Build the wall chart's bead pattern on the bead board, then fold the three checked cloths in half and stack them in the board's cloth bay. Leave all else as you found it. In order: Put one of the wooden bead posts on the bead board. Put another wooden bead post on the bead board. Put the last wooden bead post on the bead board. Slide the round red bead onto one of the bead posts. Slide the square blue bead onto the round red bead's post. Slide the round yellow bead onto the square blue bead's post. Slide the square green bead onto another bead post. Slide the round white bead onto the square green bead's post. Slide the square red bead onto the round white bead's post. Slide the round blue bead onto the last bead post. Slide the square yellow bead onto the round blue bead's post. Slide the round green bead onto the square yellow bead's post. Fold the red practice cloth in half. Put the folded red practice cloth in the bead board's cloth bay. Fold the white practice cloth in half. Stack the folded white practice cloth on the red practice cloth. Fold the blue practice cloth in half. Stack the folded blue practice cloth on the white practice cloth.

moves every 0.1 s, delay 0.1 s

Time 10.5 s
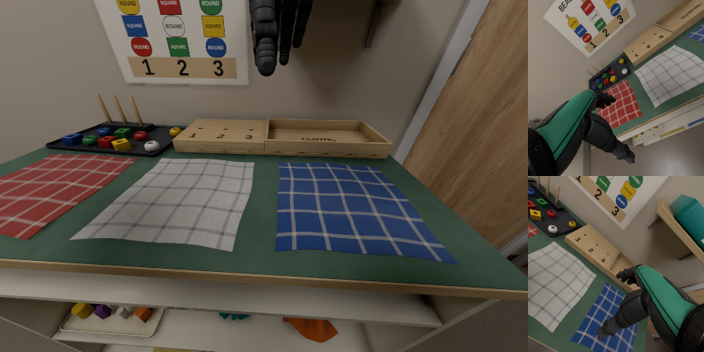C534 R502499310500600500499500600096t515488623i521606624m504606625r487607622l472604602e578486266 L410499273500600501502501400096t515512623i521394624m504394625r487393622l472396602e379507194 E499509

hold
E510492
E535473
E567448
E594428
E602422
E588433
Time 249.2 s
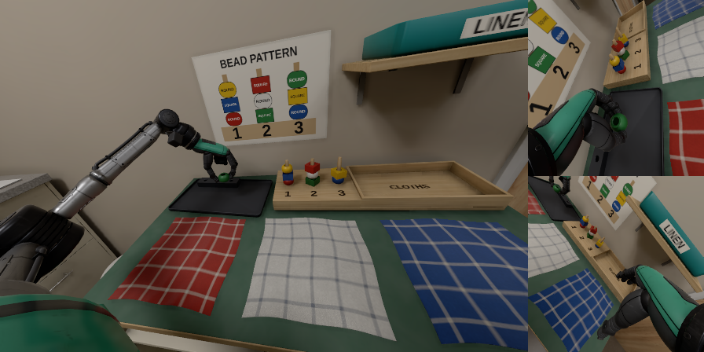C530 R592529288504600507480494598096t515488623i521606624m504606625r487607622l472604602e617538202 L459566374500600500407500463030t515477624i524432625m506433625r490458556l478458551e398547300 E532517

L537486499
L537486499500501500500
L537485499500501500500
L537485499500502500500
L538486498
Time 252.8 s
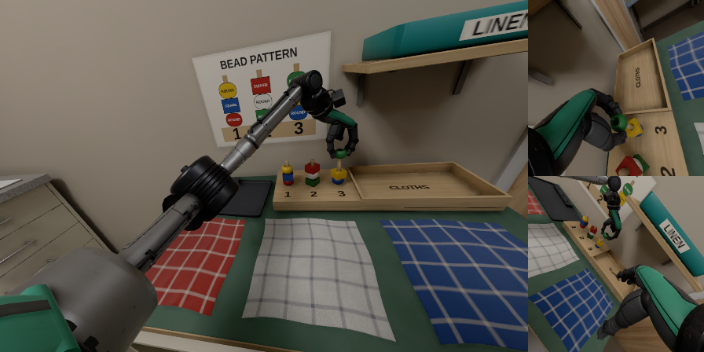C530 R592529288504600507480494598096t515488623i521606624m504606625r487607622l472604602e617538202 L549558373500600500405500470030t515477624i524432625m506433625r490458556l478458551e467542318 E532517

L500508499
L500509500
L500510500
L500511500
L499513499
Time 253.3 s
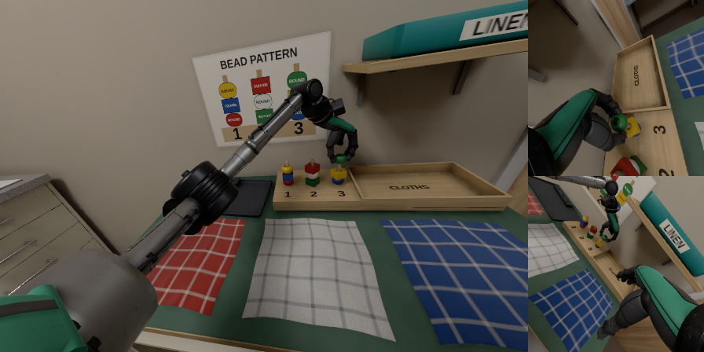C530 R592529288504600507480494598096t515488623i521606624m504606625r487607622l472604602e617538202 L550562373500600500405500470030t515477624i524432625m506433625r490458556l478458551e467545318 E532517

L499513499
L500511500
L500506500
hold
hold
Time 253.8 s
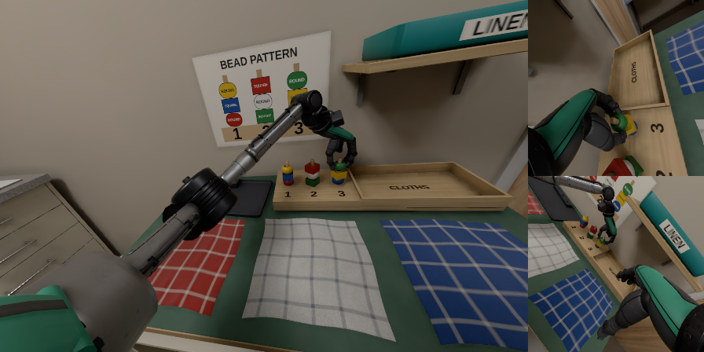C530 R592529288504600507480494598096t515488623i521606624m504606625r487607622l472604602e617538202 L549568373500600500405500470030t515477624i524432625m506433625r490458556l478458551e465548318 E532517

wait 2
Lt501494500i499503500m500504499r500499500
Lt500498500i500501500m500501500r500499500
Lt500501500i500499500m500499500r500501500
Lm500498500r500501500
Lt500501500i500498500m500498500
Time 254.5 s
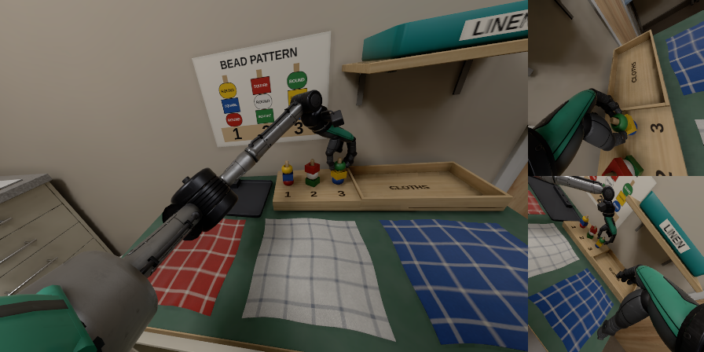C530 R592529288504600507480494598096t515488623i521606624m504606625r487607622l472604602e617538202 L549568373500600500405500470032t515478624i524431625m506432625r490457556l478458551e465548318 E532517

Lt500502500i500497500m500497500
Lt500506500i500493500m500493500r500500501l500501501
Lt500505500m500493500r500502503
Lt500503500r500501506l501502505
Ll501501504
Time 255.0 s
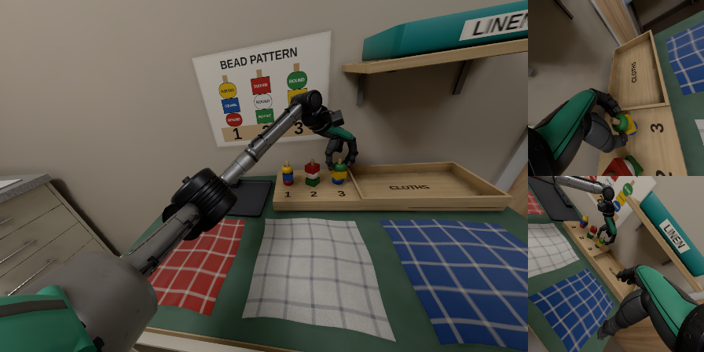C530 R592529288504600507480494598096t515488623i521606624m504606625r487607622l472604602e617538202 L549568373500600500405500470041t515482624i524426625m506426625r490458557l478459551e465548318 E532517

Li500499500r500500503l501502504
Lr500500502l500500504
Lr500500502
Lr500500502
Lr500500502l501500502
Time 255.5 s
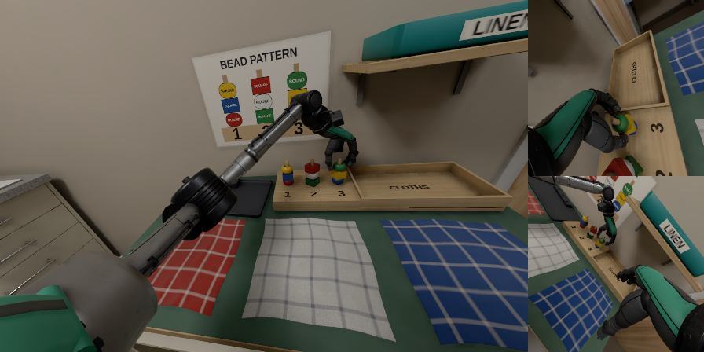C530 R592529288504600507480494598096t515488623i521606624m504606625r487607622l472604602e617538202 L549568373500600500405500470046t515484624i524423625m506423625r490459563l478461557e465548318 E532517

Lr500500502
hold
Rt500502501i500498501m500497500r500497500l500498501 L500499500t500502500i500497500m500497500
R497500501500501500500t500508501i500492501m500492500r500492500l500494503 L500495500t500503500
R493502504500502500500t500511501i500489501m500488500r500488500l500492504 L500490500m500497500
R488504507500504501500t500512500i500487500m500488500r500488500 L500483500
R485506509500505501500t500512500i500489500m500488500r500488500l500496502 L499478500
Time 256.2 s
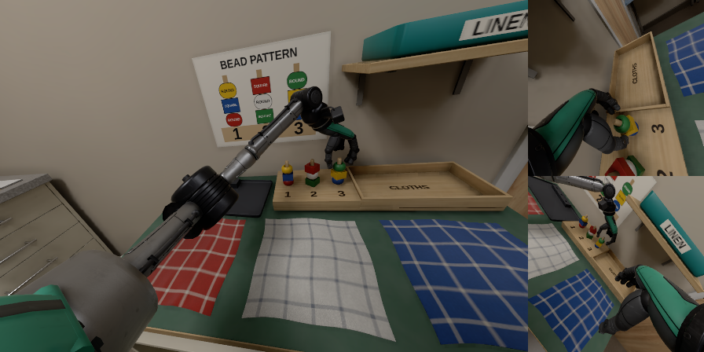C530 R591530288504600507481494598088t515495624i521598626m504599625r488599622l472599605e616538203 L550566373500600500405500470051t515486624i524420625m506420625r490459566l479461560e466547318 E532517

R481507512499506501500t500513500i500488500m500488500r500488500l501493503 L497473498
R477509514499507501500t500503500i500499500m500497500r500494500l501491503 L493472496500499500500e496486502
R474510516499509502500t500513500i500494500m500498500r500495500l501490502 L484477492500496500500e482494505
R474510516500509502500t500502500i500498500m500498500r500498500l500497501 L474485489500492500500
R473510516500509502500t500504500i500496500m500495500r500496500l500496500 L468491486500490500500
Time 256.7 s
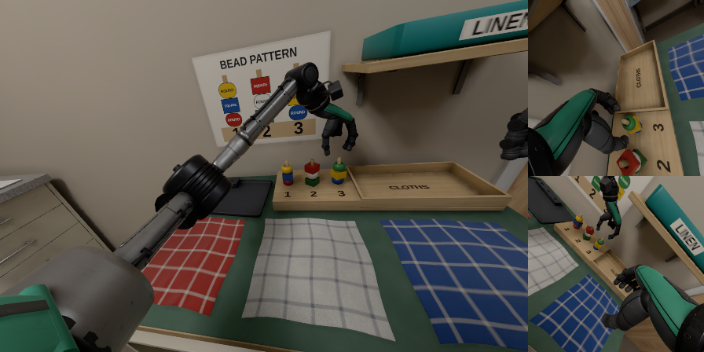C530 R579534295502600505495495600058t515512624i521584626m504586625r488584622l473586609e615538210 L545553371500600500406500466052t515487624i524420625m506420625r490459566l479461560e464541319 E532517

R473510516500508502500i500497500m500495500 L465493485499489500500
R474511516499508502500t501512499i500494500m500498500 L464496485499489500500
R474510516499509501500t502527495i500486498m500495499 L464499486499489500500
R474510516500509501500t500498500i500501500m500499500 L463499487499490499500
R474510516500509502500i500504500 L462499487498490499500
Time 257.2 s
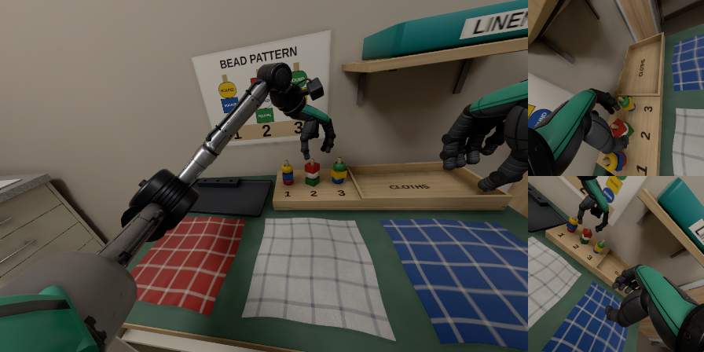C530 R566540304500600504511496599032t516529622i521573625m504580625r488581622l473583609e611537221 L528550363501600500414501449052t515487624i524420625m506420625r490459566l479461560e445547320 E532517

R474511516499509502500 L462499487498490499500
R474510516499509502500 L463500487498490500500
R474510516500508501500i500501500 L463500487498490500500
R474511516500508501500 L463499487498490500500
R475511515500509501500 L464499487499490499500
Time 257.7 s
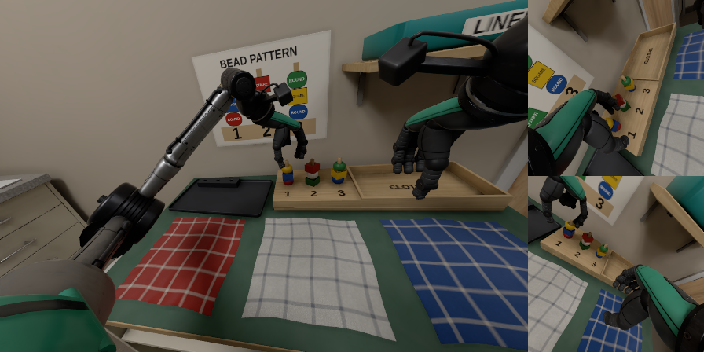C530 R554544311498600503524497597052t515513624i521580625m504580625r488581622l473583609e604536233 L511550357503600498423501436052t515487624i524420625m506420625r490459566l479461560e426550316 E532517

R476510515500509502500 L465499488499490499500e464494484
R479508513500507502500 L469499490499491500500
R482506511500505501500 L475498491499493500500
R487505508500504501500 L482499493499495500500
R491504505500503501500 L488500495499497500500
